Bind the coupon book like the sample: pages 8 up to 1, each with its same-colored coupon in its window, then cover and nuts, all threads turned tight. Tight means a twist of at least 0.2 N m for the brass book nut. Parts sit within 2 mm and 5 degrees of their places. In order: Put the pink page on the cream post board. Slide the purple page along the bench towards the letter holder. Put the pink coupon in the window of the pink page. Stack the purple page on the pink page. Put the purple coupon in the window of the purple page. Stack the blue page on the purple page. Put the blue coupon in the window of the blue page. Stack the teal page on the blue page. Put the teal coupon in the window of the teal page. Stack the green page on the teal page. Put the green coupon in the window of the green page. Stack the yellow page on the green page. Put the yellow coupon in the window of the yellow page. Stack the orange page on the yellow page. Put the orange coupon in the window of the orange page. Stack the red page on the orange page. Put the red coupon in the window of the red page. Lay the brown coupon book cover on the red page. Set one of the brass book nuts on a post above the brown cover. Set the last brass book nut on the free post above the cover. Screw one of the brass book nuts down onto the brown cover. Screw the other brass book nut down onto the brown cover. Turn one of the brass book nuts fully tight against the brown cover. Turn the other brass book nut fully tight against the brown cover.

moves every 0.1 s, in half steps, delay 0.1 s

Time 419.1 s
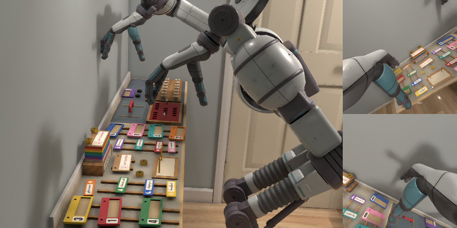C520 R460593651499600500400499509119t521486652i530630654m506630655e500553763 L507596535500600500600500491119t521514652i530370654m506370654e607617490

hold
B497502500
B491506501
B482512502
B473519502
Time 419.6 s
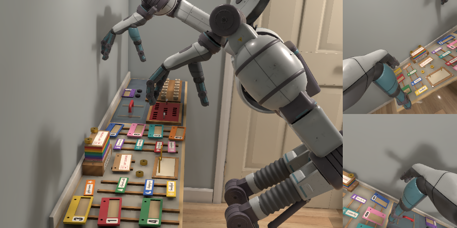C520 R462594648500600500400500508119t521486652i530630654m506630655e503554760 L510596533500600500600500491119t521514652i530370654m506370654e611617487

B465525503
B459529503
B454532504
B451533504
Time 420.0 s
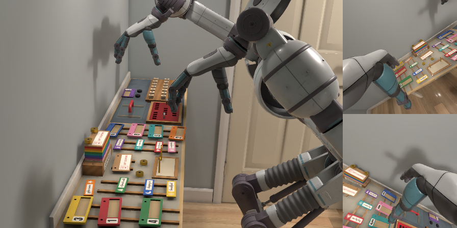C520 R479593633500600500400500507119t521486652i530630654m506630655e518553745 L528596518500600500600500492119t521514652i530370654m506370654e629617474

B450534504
B450534504
B452533504
B456531504
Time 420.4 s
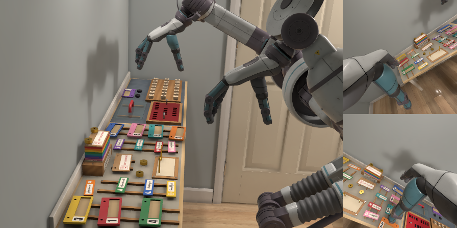C520 R498593616499600500400499506119t521486652i530630654m506630655e533553732 L548596502500600500600500493119t521514652i530370654m506370654e646617461

B461527503
B468522502
B476516502
B485511502
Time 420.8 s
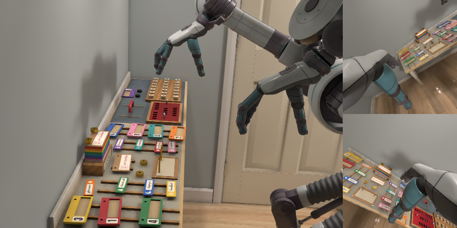C520 R513593602499600500400499505119t521486652i530630654m506630655e548553717 L564596488500600501600500494119t521514652i530370654m506370654e664617448

B494505501
hold
hold
hold
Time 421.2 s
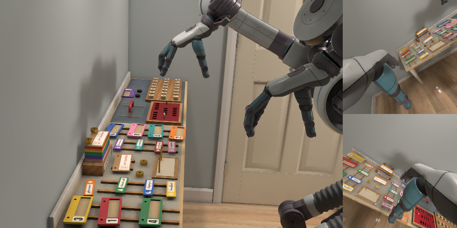C520 R515593600499600500400499505119t521486652i530630654m506630655e552553714 L566596486500600501600500494119t521514652i530370654m506370654e669617445

hold
hold
hold
hold
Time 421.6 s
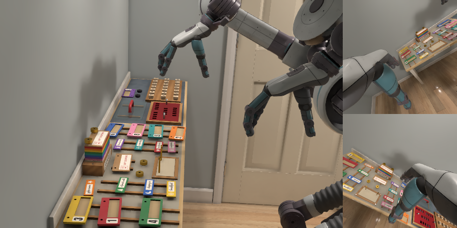C520 R515593600499600500400499505119t521486652i530630654m506630655e552553714 L567596486500600500600500494119t521514652i530370654m506370654e668617445

hold
hold
hold
Ri499500500m500494500
Ri496500500m500465495
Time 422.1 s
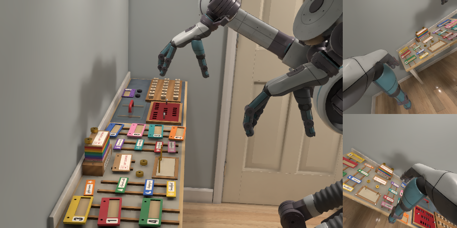C520 R515593600499600500400499505119t521486652i530630654m506629654e552553714 L567596486500600500600500494119t521514652i530370654m506370654e668617445

Ri493500499m501435470
Ri493500499m502436449
Rm503460446
Rm502486466
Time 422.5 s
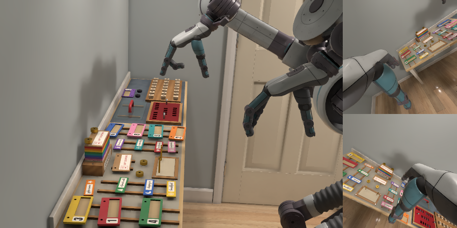C520 R515593600499600500400499505088t521486652i523629653m507561617e552553714 L566596486500600500600500494119t521514652i530370654m506370654e668617445

hold
Rm500499496
hold
Rm500500499
Li498500500m500510500
Li496500500m500537493
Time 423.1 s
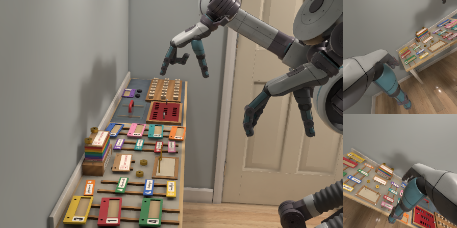C520 R515593600499600500400499505085t521486652i522629653m508554593e552553714 L567596486500600500600500494119t521514652i530370654m506370654e668617445

Li493500499m501565468
Li493500499m502562449
Lm503538448
Lm502513468
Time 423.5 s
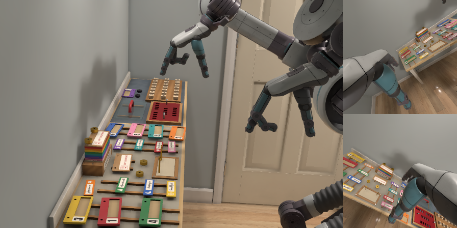C520 R515593600499600500400499505085t521486652i522629653m508554593e552553714 L567596486500600500600500494092t521514652i523371653m506433626e668617445

hold
Lm500501496
Lm500500498
R499502502t500503501i500490502 L496502502t500498501i500510502
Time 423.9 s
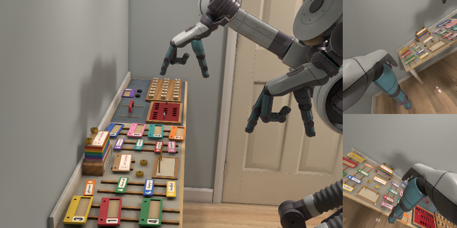C520 R515593600499600500400499505085t521486652i522629653m508554593e552553714 L567596486500600500600500494085t521514652i521371653m508446594e668617445

R494510506t500506501i500487502 L489508507t500494501i500513502
R487520514t500509501i500485501 L479518516t500491501i500515501
R481532521498500499500t500510500i500488500 L464526526502500501500t500489501i500512500
R474540529t500510500i500489500 L453534533503500499500t500489501i500511500
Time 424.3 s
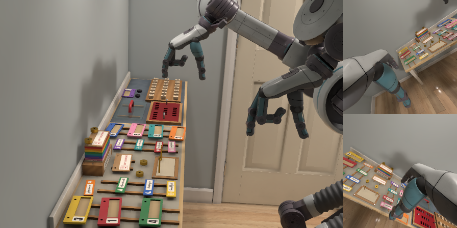C520 R513596602499600500400499505070t522494653i522614654m508554593e552555715 L563598489500600501600500494072t521508653i521386654m508445593e667616445

R469548533497500501500t500511500i500490497 L447540539504500500500i500510497
R467552536496502500500t499511500i500489491e506538538 L445544540t500496498i501511491
R464554537496502500500t500511500i502490486e507538539 L442544540504500500500t500494499i502510486
R466554538495502501500t500510495i502490484e508540537 L442542540504500500500t500491500i503509484
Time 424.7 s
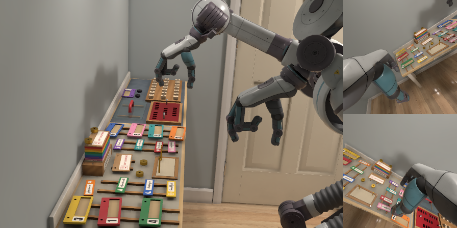C520 R507606609500600498400500506050t521507653i522600649m508554593e552563723 L552607497501600503600499494054t522497653i522401649m508445593e662613443

R466554538t502511487i503491489e508544537 L442544540506500501500t500491499i503509489
R466556538496500500500t502511484i502491495e511540537 L444544541t501490493i502510495
R464554537496500500500t502509485i501490499 L443544539505500503500t502488485i501509499
R464552537495502501500t501508491i500495500 L442542540506498501500t502488481i500503500
